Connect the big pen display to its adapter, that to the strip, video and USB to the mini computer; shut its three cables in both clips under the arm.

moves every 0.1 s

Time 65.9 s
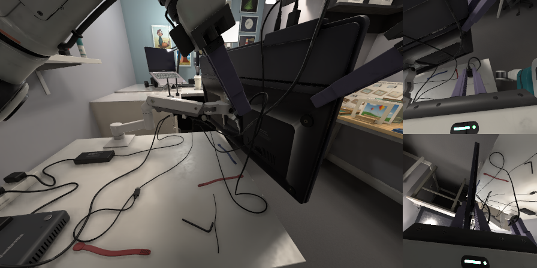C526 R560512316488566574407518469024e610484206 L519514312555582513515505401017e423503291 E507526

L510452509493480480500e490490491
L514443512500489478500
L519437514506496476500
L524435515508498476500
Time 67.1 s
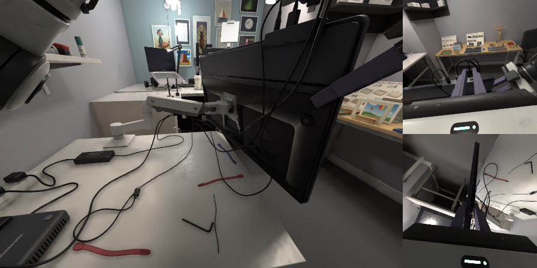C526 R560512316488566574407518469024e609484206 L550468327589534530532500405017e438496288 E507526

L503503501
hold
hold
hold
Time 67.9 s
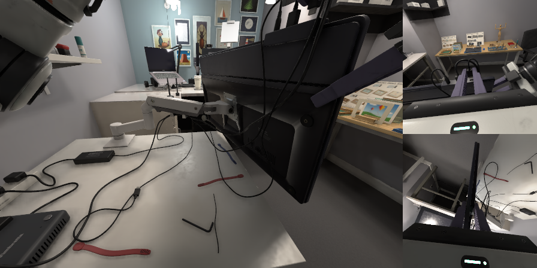C526 R560512316488566574407518469024e610484206 L550468327589534530532500405017e438497288 E507526

hold
L500502499501500503500
L501503499503500507500
L501504499504500508500
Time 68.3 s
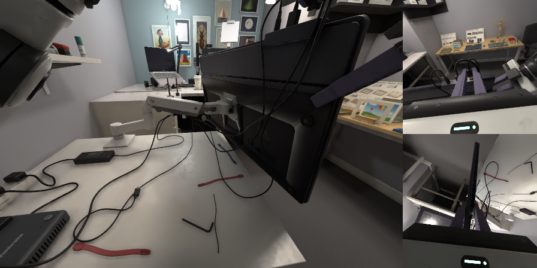C526 R560512316488566574407518469024e610484206 L550469327587539531531505405017e440495287 E507526

L501504499504500507500
L500503499502500505500
L500501499501500502500
hold
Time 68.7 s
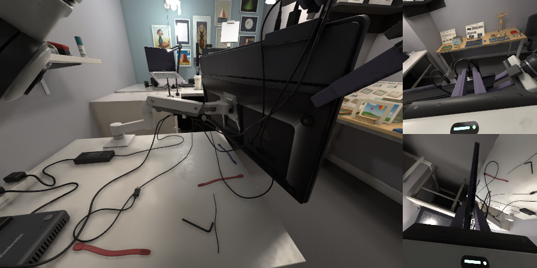C526 R560512316488566574407518469024e610484206 L550470326584543532531510405017e443493285 E507526

hold
L500502500
L500504501
L501503500
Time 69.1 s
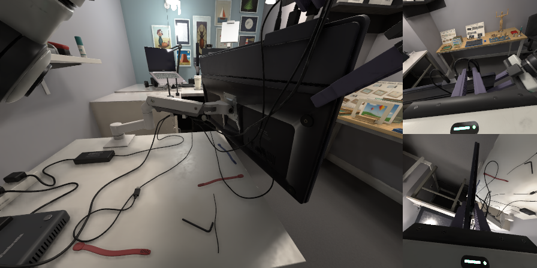C526 R560512316488566574407518469024e610484206 L550471327585543532531510405017e442494286 E507526

L502502499
hold
L502503499
L501503500498501497500
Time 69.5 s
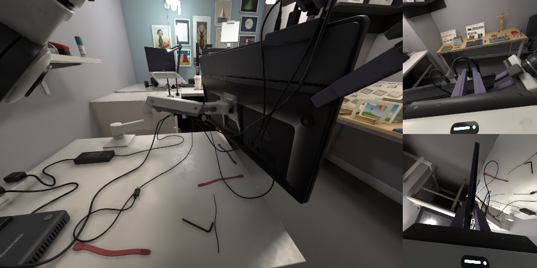C526 R560512316488566574407518469024e610484206 L551471326585542532531510405017e442494286 E507526

L500504500496500494500
L498503501495500492500
L498505501496500493500
L499509501497500496500
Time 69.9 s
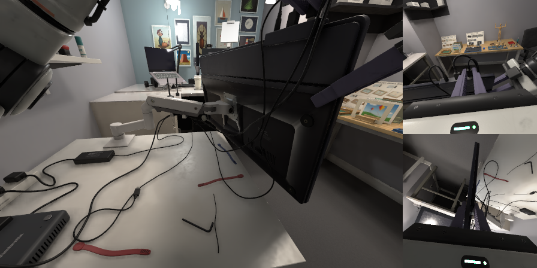C526 R560512316488566574407518469024e610484206 L550472327589533530532501405017e436498290 E507526

L499512501
L500513501
L500511501
L500511501
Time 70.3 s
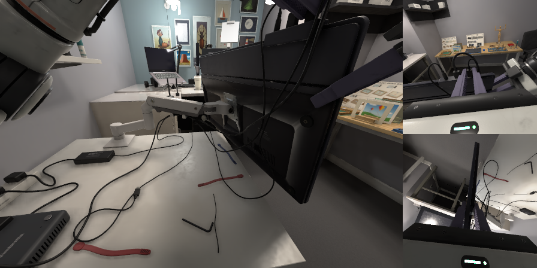C526 R560513316488566574407518469024e610484206 L550473327590531530532500405017e434501291 E507526

hold
L500505502
L500500501
hold
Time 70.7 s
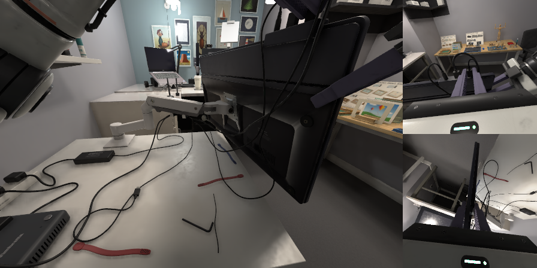C526 R560513316488566574407518469024e610484205 L550473326589534529531500405017e435500290 E507526

L499499501
hold
hold
R500499500500500500532 L499500501500500500512
hold
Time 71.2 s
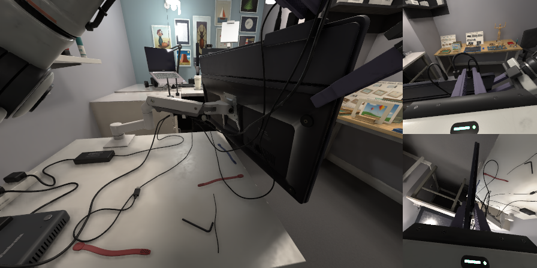C526 R560512316488566574407518469024e610484206 L550473327589534529531499405017e436499290 E507526

hold
hold
hold
L501500499
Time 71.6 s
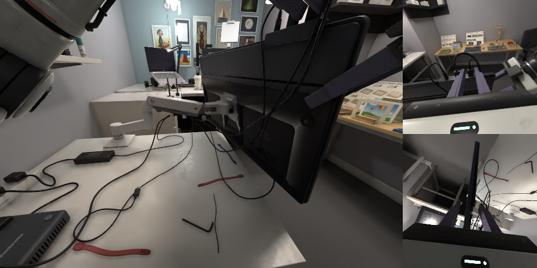C526 R560512316488566574407518469056e610484206 L550473327589534529532499405029e435500290 E507526

hold
R501498496 L491496497
R501493491 L477491493
R501489488 L468487489
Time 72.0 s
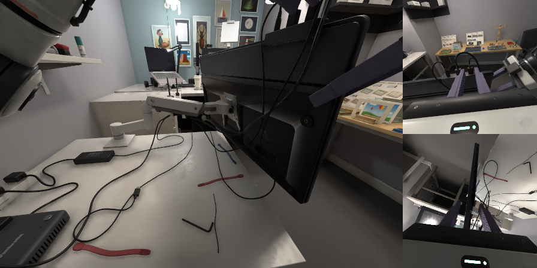C526 R560510313488566574407518469056e610485204 L543471325589534530532500405029e432499290 E507526

R502488488 L466487488
R502492491 L476491492
L490497497
L499500499
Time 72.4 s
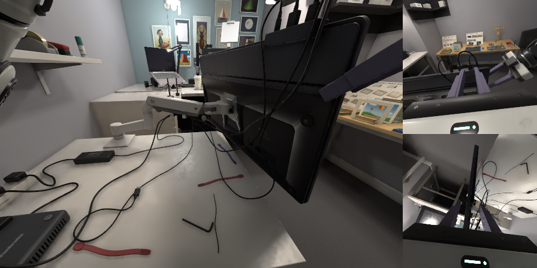C526 R561507310488566574407518469056e611485202 L535467322589534530532500405029e425499288 E507526

hold
hold
B498500501
R500500500 B489500505
B475500510
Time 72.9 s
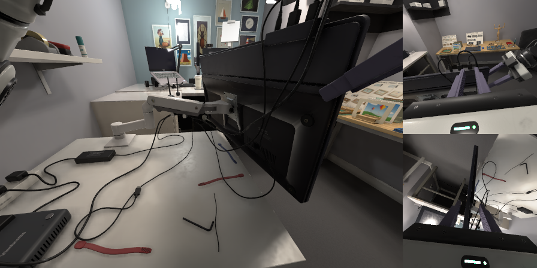C526 R561507311488566574407518469056e610485202 L535468322589534529531499405029e425499288 E507526

L499498498501500500500 B461500516
B451499520
B444498523
L500500499 B441498524
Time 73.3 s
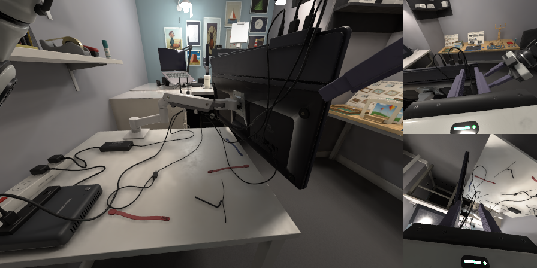C526 R561507310488566574407518469056e611485202 L535467322589534529531500405029e425499288 E507526

B442499524
B447499522
B456499519
B468500514
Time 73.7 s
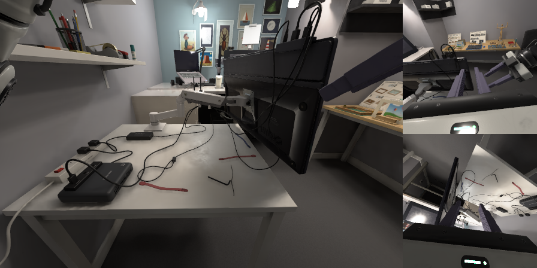C526 R561507310488566574407518469056e611485202 L535467322589534530531500405029e425499289 E507526

B481500508
hold
hold
hold
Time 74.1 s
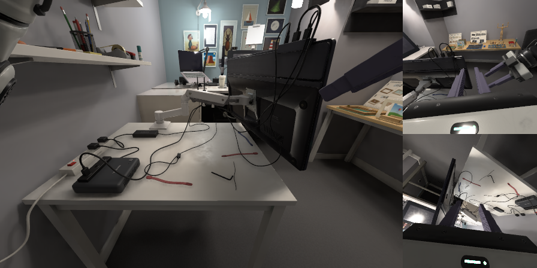C526 R561507310488566574407518469056e610485202 L535467322589534530532500405029e425499288 E507526

hold
hold
hold
hold
L501499499
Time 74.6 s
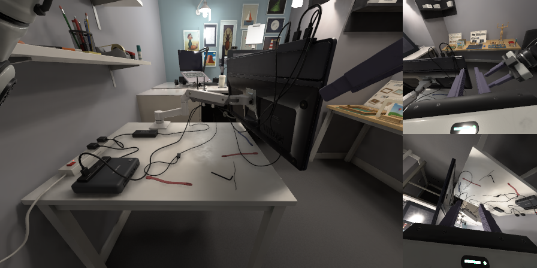C526 R561507310488566574407518469056e611485202 L535467322589534530531500405029e425499288 E507526

L503498497498501498500
L506495493495503495500
L509492489492505492500e499503502
L512488486490506489500e499502501
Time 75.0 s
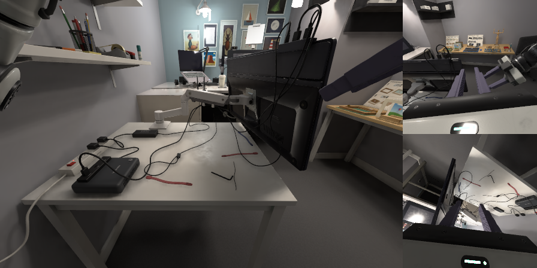C526 R561507310488566574407518469056e611485202 L538465319593530523527491404029e425499289 E507526

L514484483487507487500e499504502
L514479481483508484500e501506504
L512473481479509481500e500507505
L509468483476510479500e500508505
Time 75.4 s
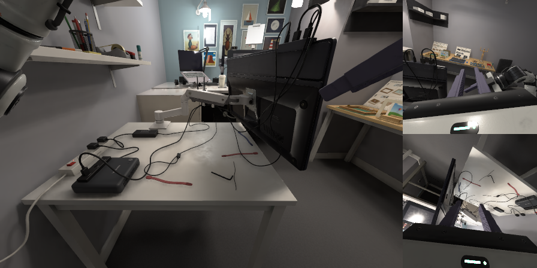C526 R561507310488566574407518469056e611485202 L544456311599510507510463408029e425501290 E507526

L504463488472510478500e501509506
L499459495468510477500e501510506
L494456504465510475500e501511506
L489458517461509474500e501513507
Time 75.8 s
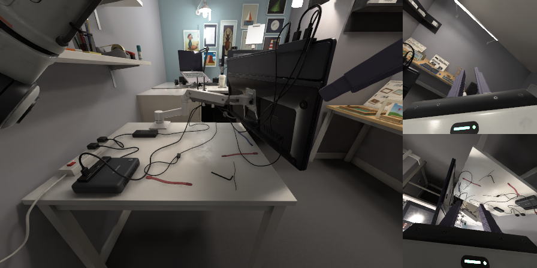C526 R561507310488566574407518469056e611485202 L544438309597475495478426436029e426505293 E507526

L484462531457508475500e501512507
L479469546454507475500e501512506
L477481559452506475500e501513506
L476498571450505476500
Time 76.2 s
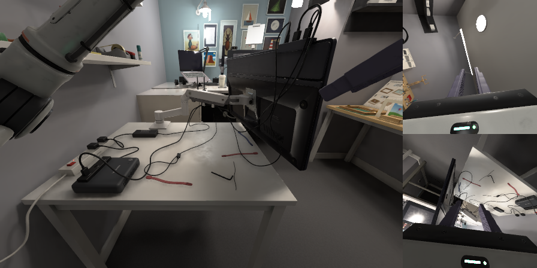C526 R561507310488566574407518469056e611485202 L535425327581443515443418498029e426510295 E507526

L477516579448504478500
L479535582446502479500
L482556581446499482500e501513505
L484578578446497485500e500515505
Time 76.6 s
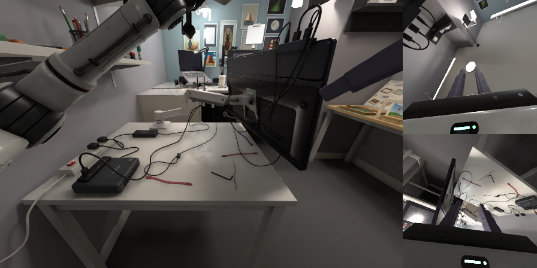C526 R561507310488566574407518469056e611485202 L526439363564450559423462552029e426516298 E507526

L484598572447494489500e501513505
L480614563449490494500e499513504
L474626551451487500500e498512503
L467632537454486505500e497512503
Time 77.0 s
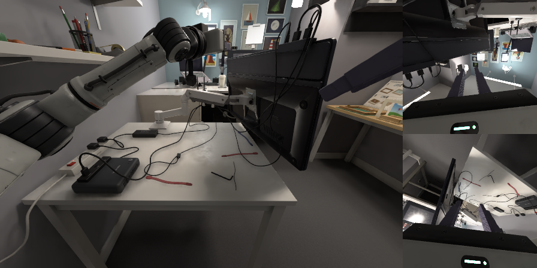C526 R561507310488566574407518469056e611485202 L517488391550502587414514549029e426523300 E507526

L460632522457485509500e497512502
L453627509460486512500e497511502
L449616497464487514500e496511501
L447602487467489515500e497509501
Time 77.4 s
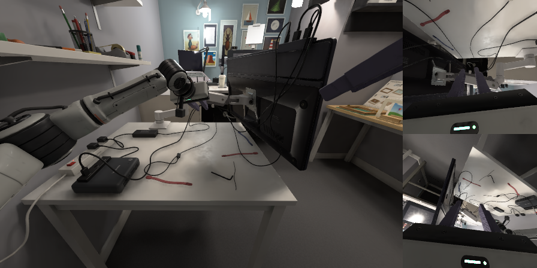C526 R561507310488566574407518469056e611485202 L497544396527559576404520518029e423528300 E507526

L449587480471491514500e496510501
L454571477475493512500e498508502
L461556477478494510500e497506499
L469541480483496508500e500505501
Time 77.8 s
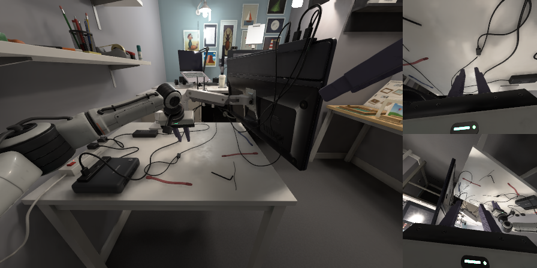C526 R561507310488566574407518469056e611485202 L477576386506587549400506502029e421533300 E507526

L477529484487497506500e500504500
L486517489492498504500
L494507495496499502500
hold
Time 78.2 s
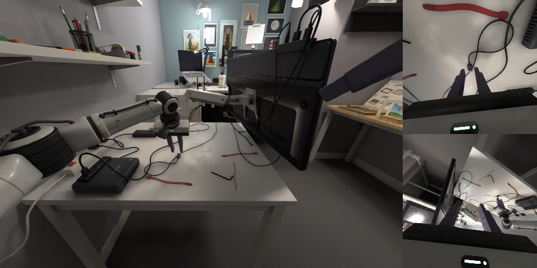C526 R561507310488566574407518469056e611485202 L470585381499593538400500498029e421534301 E507526

L500500500
hold
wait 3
L501500501
hold
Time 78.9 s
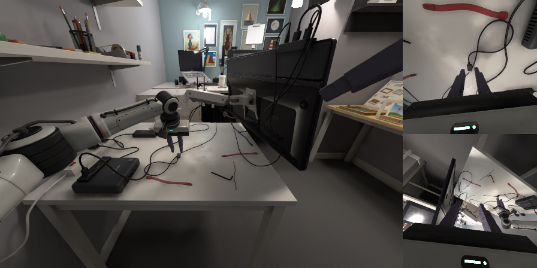C526 R561507310488566574407518469056e611485202 L470585381499593537400500498029e421534301 E507526

hold
hold
L500512504500502500500
L500523508500503500500
L500526510
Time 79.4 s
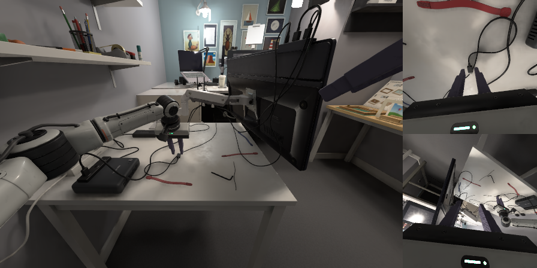C526 R561507310488566574407518469056e611485202 L470590383500593537400500500029e422537301 E507526

L500520508
L500511505501500500500
hold
hold
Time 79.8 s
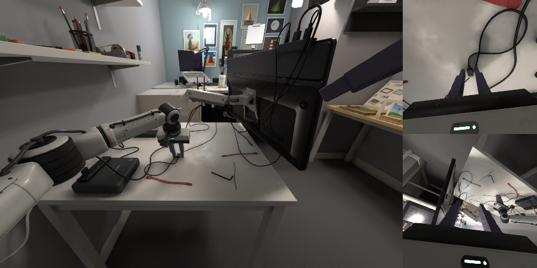C526 R561507310488566574407518469056e611485202 L470596386500593538400500501029e423539302 E507526

L500499500500500500471
hold
hold
L500500499
hold
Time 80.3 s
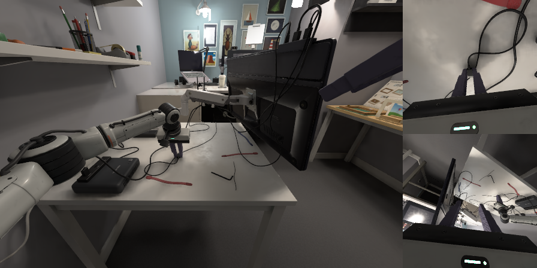C526 R561507310488566574407518469056e611485202 L470595385500593538400500501017e423539302 E507526

hold
hold
hold
L495481497500502503500
L488463494499505507500
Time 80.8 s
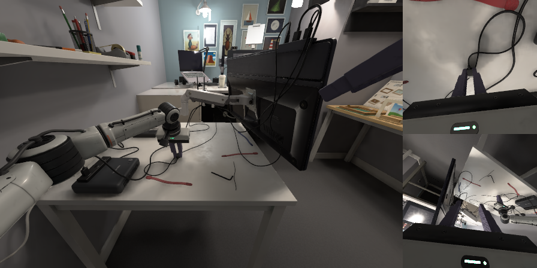C526 R561507310488566574407518469056e611485202 L469593385499593538400498502017e423538301 E507526

L481462490497510515500
L475474486495515522500e507476499
L470482484493518526500
L467486482491518526500
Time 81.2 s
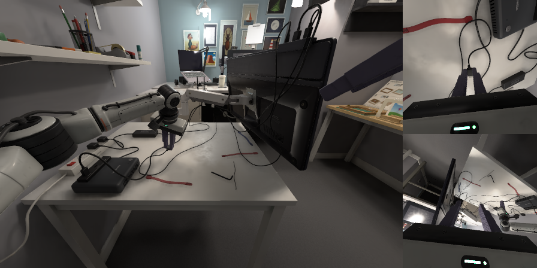C526 R561507310488566574407518469056e610485202 L459579379479592534407470524017e423528300 E507526

L466490482489517526500
L465492482488517525500
L465494481486516524500
L465496481484515524500
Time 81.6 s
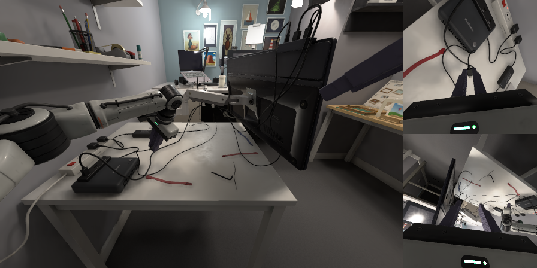C526 R561507310488566574407518469056e611485202 L443576371454585527434447553017e422525299 E507526

L465496482483515523500e498492498
L465496482482514523500e499485496
L465496482480513522500e502482495
L466496483478512521500e503488497
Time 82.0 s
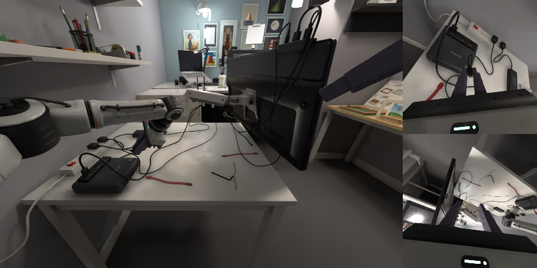C526 R561507310488566574407518469056e611485202 L428574363431570518468448579017e422519298 E507526

L465496484477510520500e500496498
L465497484477509520500e499500500
L465497484476508519500
L466497485475507518500
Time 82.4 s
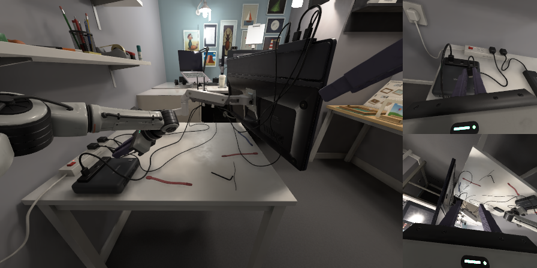C526 R561507310488566574407518469056e611485202 L412573356415552507493475596017e421519297 E507526

L465498487478505515500
L466501488483503511500
L471505491491501506500e488500496
L478507494
